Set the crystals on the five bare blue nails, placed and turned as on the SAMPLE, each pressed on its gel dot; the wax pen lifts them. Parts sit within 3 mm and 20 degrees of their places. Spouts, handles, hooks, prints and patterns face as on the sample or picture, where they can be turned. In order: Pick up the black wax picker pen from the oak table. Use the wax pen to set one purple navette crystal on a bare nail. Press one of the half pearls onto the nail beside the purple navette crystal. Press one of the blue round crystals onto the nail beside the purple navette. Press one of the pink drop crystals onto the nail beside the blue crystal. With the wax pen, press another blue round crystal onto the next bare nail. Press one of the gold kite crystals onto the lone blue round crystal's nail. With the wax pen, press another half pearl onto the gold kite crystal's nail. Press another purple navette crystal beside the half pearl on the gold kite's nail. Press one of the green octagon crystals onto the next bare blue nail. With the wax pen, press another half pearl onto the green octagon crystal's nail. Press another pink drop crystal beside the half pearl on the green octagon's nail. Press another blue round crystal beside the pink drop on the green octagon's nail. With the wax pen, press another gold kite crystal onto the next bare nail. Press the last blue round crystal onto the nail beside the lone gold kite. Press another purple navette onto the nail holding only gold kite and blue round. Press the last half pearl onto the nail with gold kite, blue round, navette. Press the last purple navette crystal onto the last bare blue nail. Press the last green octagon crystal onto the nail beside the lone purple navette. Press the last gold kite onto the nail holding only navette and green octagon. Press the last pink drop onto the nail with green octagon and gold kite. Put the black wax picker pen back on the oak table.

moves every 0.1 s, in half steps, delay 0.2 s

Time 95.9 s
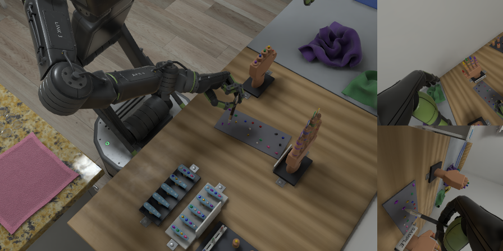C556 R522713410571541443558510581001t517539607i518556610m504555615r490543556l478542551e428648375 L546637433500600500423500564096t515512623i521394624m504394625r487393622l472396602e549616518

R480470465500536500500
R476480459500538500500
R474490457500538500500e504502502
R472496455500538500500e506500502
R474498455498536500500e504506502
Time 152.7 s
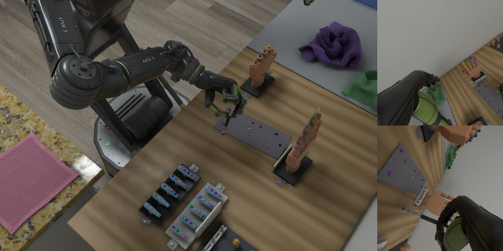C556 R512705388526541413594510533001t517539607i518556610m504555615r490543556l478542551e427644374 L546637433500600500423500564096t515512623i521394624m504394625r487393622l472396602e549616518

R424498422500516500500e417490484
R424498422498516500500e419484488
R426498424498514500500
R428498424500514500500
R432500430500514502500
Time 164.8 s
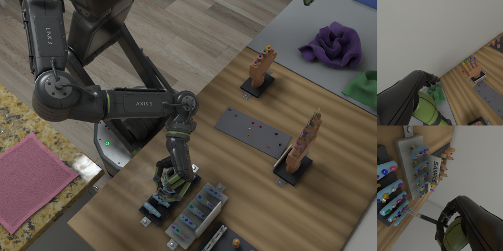C556 R472711342431541440569510428001t517539607i518556610m504555615r490543556l478542551e421654374 L546637433500600500423500564096t515512623i521394624m504394625r487393622l472396602e549616518

hold
R498502502
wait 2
R509482514502496500500
R521464527502492500500
R542464544500480500500e522482501
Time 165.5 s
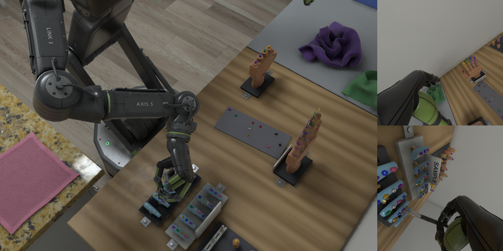C556 R473710343432541440569510429001t517539607i518556610m504555615r490543556l478542551e421654374 L546637433500600500423500563096t515512623i521394624m504394625r487393622l472396602e549616518

R561478563498468500500
R570488572498462500500
R572494574500462500500
R570498572500462500500e541500514
R568500572500462500500e543498516
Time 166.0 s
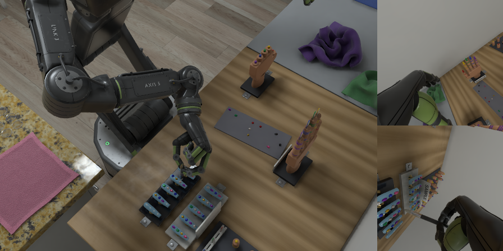C556 R489705358451541423586510451001t517539607i518556610m504555615r490543556l478542551e428652376 L546637433500600500423500564096t515512623i521394624m504394625r487393622l472396602e549616518

R570498572500462500500e539498516
R568498572502462500500e539500518
R568496570500462500500e537500518
R568498570500462500500e535500518
R568498570500462498500e533500518
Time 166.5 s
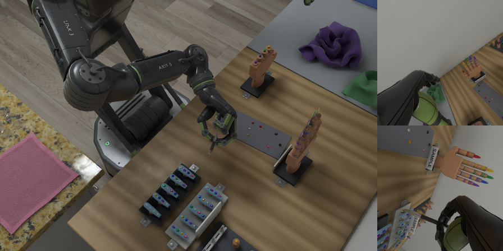C556 R507705375478541412598511481001t517539607i518556610m504555615r490543556l478542551e437652379 L546637433500600500423500564096t515512623i521394624m504394625r487393622l472396602e549616518

R566498571502462498500e531500518
R566498571500460500500e533496520
R564500569500462500500e531496520
R555512561500464500500e527502521
R545526550502468500500e519510517
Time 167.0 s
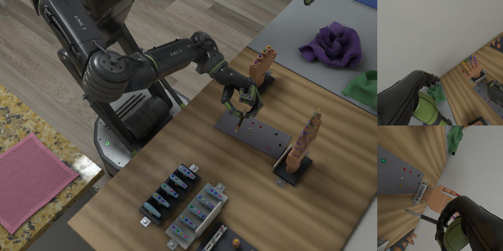C556 R529705396514541410597511520001t517539607i518556610m504555615r490543556l478542551e449652386 L546637433500600500423500564096t515512623i521394624m504394625r487393622l472396602e549616518

R530536534502474498500e509516512
R515540521500480498500
R505532510500484500500
R498524504502488500500
R496512500
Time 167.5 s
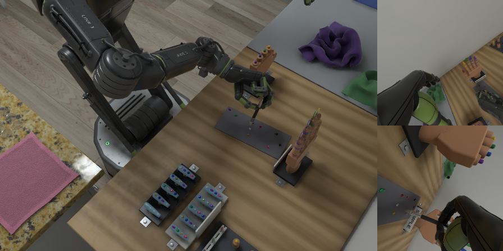C556 R538714405534541415590511541001t517539607i518556610m504555615r490543556l478542551e451655389 L546637433500600500423500563096t515512623i521394624m504394625r487393622l472396602e549616518

R496502500500498500500
hold
hold
R498498500
hold
hold
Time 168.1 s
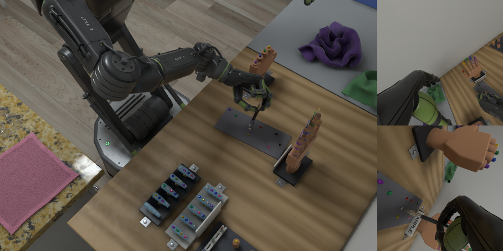C556 R538716405536541416589510544001t517539607i518556610m504555615r490543556l478542551e450656389 L546637433500600500423500563096t515512623i521394624m504394625r487393622l472396602e549616518

hold
R500502500
R500506500
R498508500
R498504500
R498490500
R498480500
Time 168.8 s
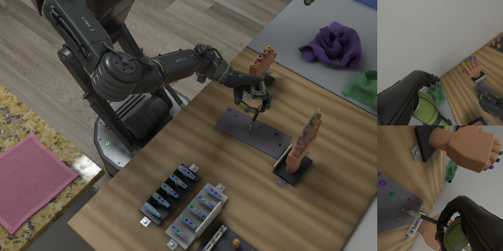C556 R538718405536541416589510544001t517539607i518556610m504555615r490543556l478542551e450657389 L546637433500600500423500563096t515512623i521394624m504394625r487393622l472396602e549616518

R498480500
R498490500
hold
hold
hold
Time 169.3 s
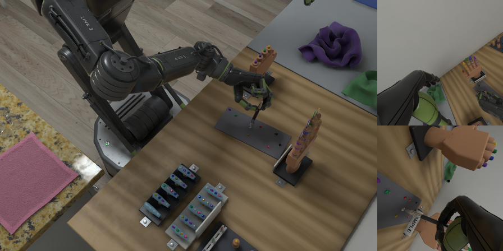C556 R538715405536541416589510544001t517539607i518556610m504555615r490543556l478542551e450656388 L546637433500600500423500563096t515512623i521394624m504394625r487393622l472396602e549616518

hold
R492470494500502500500
R481444483500504500500e489460479
R460444460500508500500
R439464437500512500500
R430480426500514500500
R426492424500514500500e432486464
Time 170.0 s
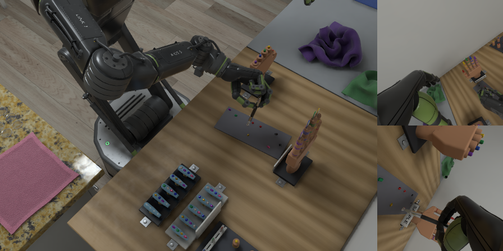C556 R532706399532541415591511540001t517539607i518556610m504555615r490543556l478542551e443648381 L546637434500600500423500564096t515512623i521394624m504394625r487393622l472396602e549616518

R426498424500514500500e428484466
R426498424498514500500e428488472
R426498424498514500500e427488476
R426498424500514500500e425488480
R428498426500514500500e423490484
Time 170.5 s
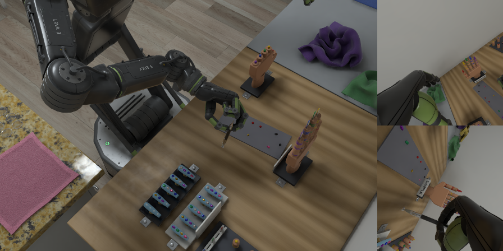C556 R512704378521541411595511528001t517539607i518556610m504555615r490543556l478542551e422645373 L546637433500600500423500564096t515512623i521394624m504394625r487393622l472396602e549616518

R426498426498514500500e427490490
R428498428500514500500e430488494
R430498428500514500500e432490498
R434500433500512500500e438492501
R441502441498510500500e446494503
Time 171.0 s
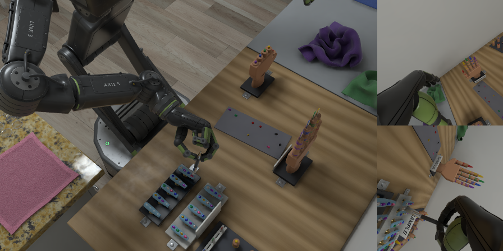C556 R492705357510542410598510515001t517539607i518556610m504555615r490543556l478542551e402642370 L546637433500600500423500564096t515512623i521394624m504394625r487393622l472396602e549616518

R451506453498508500500e462498504
R462512464500508502500e474502503
R477516477500506500500e490506503
R487516491500504500500e502504500
R496510498
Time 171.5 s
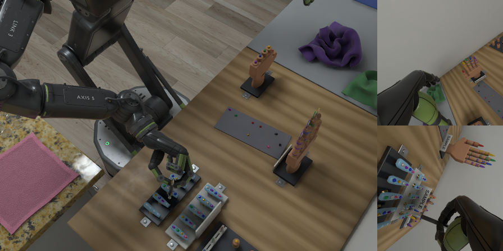C556 R479707343503541409599510507001t517539607i518556610m504555615r490543556l478542551e392641371 L546637433500600500423500563096t515512623i521394624m504394625r487393622l472396602e549616518

hold
hold
hold
hold
hold
hold
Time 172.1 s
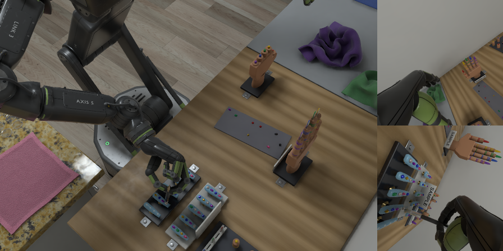C556 R478709342501541409599510506001t517539607i518556610m504555615r490543556l478542551e392642371 L546637433500600500423500564096t515512623i521394624m504394625r487393622l472396602e549616518

R500496504
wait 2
R500496502
hold
R500500502
R500504502
R500506502
R500506502
R500504502
hold
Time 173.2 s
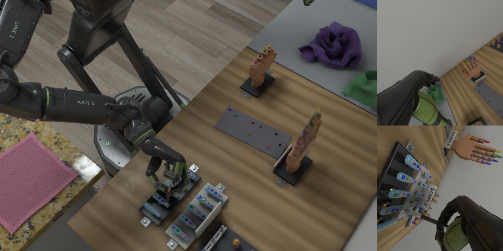C556 R478710342501541409599510506001t517539607i518556610m504555615r490543556l478542551e393642371 L546637433500600500423500564096t515512623i521394624m504394625r487393622l472396602e549616518

hold
R505480516500496500500
R514464531500492500500
R529464559500482500500
R542478582500470500500
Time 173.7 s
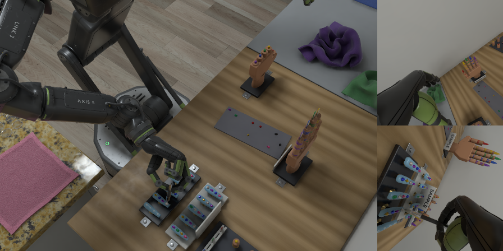C556 R480707345504541409599510509001t517539607i518556610m504555615r490543556l478542551e392641371 L546637433500600500423500563096t515512623i521394624m504394625r487393622l472396602e549616518

R549488593500464500500e524498497
R549496595500464500500e530502496
R549498595500464498500e534508498
R547500596500464500500e538506498
R547498594500464500500e540504498
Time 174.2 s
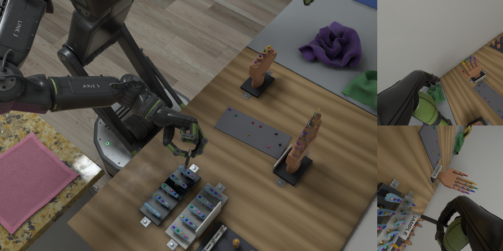C556 R492705366528542414593510536001t517539607i518556610m504555615r490543556l478542551e396641370 L546637433500600500423500563096t515512623i521394624m504394625r487393622l472396602e549616518

R547496594500464500500e544504500
R547496594500462500500e546502502
R547496594500462500500e550502503
R545498594500464500500e554502505
R545498594500464500500e554504507
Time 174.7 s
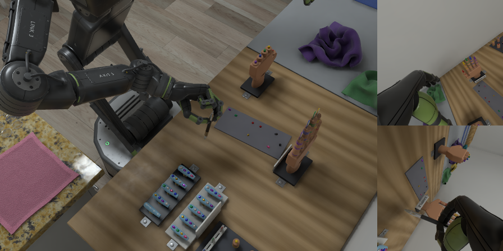C556 R507705394559541430573511568001t517539607i518556610m504555615r490543556l478542551e410643370 L546637433500600500423500564096t515512623i521394624m504394625r487393622l472396602e549616518

R547498592502464498500e557506511
R545502590502464500500e557506513
R538510582500466500500e551510513
R532522566500470500500e543520516
R520534545500474500500e525532515
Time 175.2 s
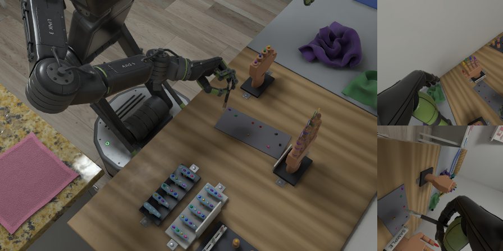C556 R520706419578541453547510588001t517539607i518556610m504555615r490543556l478542551e426644373 L546637433500600500423500563096t515512623i521394624m504394625r487393622l472396602e549616518

R512540527500480500500e507538510
R503536514500486500500e496536506
R498526506500490500500e492528504
R498514500500494500500e492516502
Re496506500
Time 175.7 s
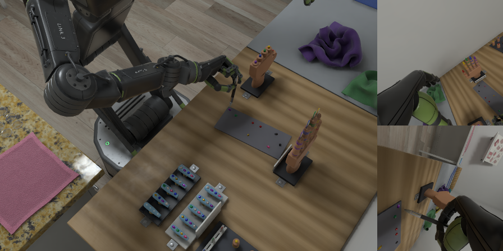C556 R524715427585541467531511594001t517539607i518556610m504555615r490543556l478542551e428653376 L546637433500600500423500563096t515512623i521394624m504394625r487393622l472396602e549616518

hold
hold
R498496502
hold
hold
hold
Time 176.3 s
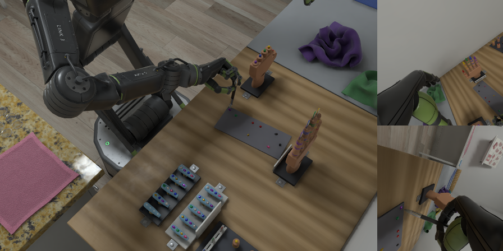C556 R524716427585542468530511595001t517539607i518556610m504555615r490543556l478542551e428653376 L546637433500600500423500563096t515512623i521394624m504394625r487393622l472396602e549616518

R498498500
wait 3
R496504500
R496508502
R498510502
R500506502
R498492502
R498480500
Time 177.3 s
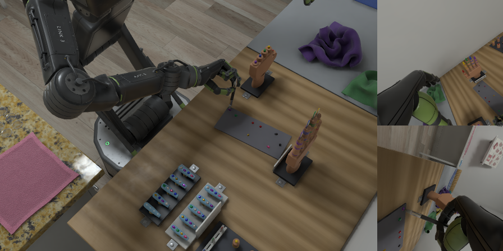C556 R524718427585541468530511595001t517539607i518556610m504555615r490543556l478542551e427655376 L546637433500600500423500564096t515512623i521394624m504394625r487393622l472396602e549616518

R500480500
hold
hold
R494468494
R485440483e483446483
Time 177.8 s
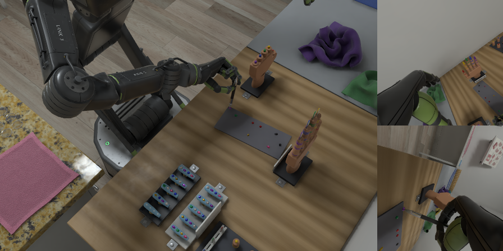C556 R524715427585542468530511595001t517539607i518556610m504555615r490543556l478542551e427653376 L546637433500600500423500563096t515512623i521394624m504394625r487393622l472396602e549616518

R468442456500498498500e447452477
R448460433e413470477
R437478417500498500500e387492482
R435492415500496500500
R435500411
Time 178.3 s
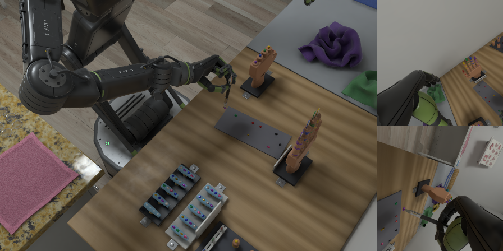C556 R515704416586541469530510595001t517539607i518556610m504555615r490543556l478542551e410643370 L546637433500600500423500564096t515512623i521394624m504394625r487393622l472396602e549616518

R435502413500498502500
R435500415
R435498413500498500500
R435496415
R435496415500498500500
